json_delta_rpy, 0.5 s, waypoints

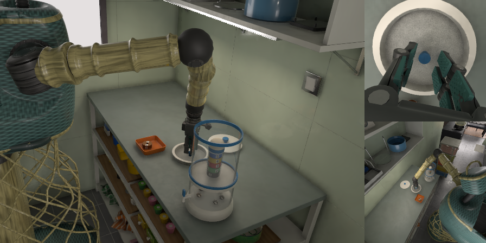R 695 -110 47, 0 0 -100, -61 -80 0, 38. Base. Camera 162 -1319 884, 33 82 -47, 94 -33 7

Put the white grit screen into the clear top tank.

{"arm": {"position": {"x": 0.0, "y": 0.6, "z": -21.1}, "rotation": {"roll": 0.4, "pitch": -0.5, "yaw": -0.5}}, "base": {"forward": 0.1, "left": 0.0, "turn_left": 0.0}}
